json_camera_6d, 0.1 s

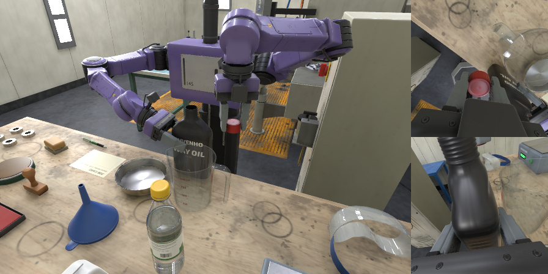R -55 10 694, 86 50 -10, -38 48 -79, 60. L 69 -31 585, -1 86 51, -100 4 -8, 38. Camera 479, 0 -86 -51
{"right": {"position": [-0.055, 0.010, 0.694], "rotation": [0.349, -0.721, -0.599, -0.376, 0.478, -0.794], "gripper": 0.060}, "left": {"position": [0.069, -0.031, 0.585], "rotation": [0.087, 0.511, -0.855, -0.996, 0.039, -0.078], "gripper": 0.038}}

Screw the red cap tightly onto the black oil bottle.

{"right": {"position": [-0.055, 0.011, 0.694], "rotation": [0.351, -0.722, -0.596, -0.377, 0.474, -0.796], "gripper": 0.050}, "left": {"position": [0.037, -0.084, 0.574], "rotation": [0.292, 0.491, -0.820, -0.956, 0.145, -0.254], "gripper": 0.029}}
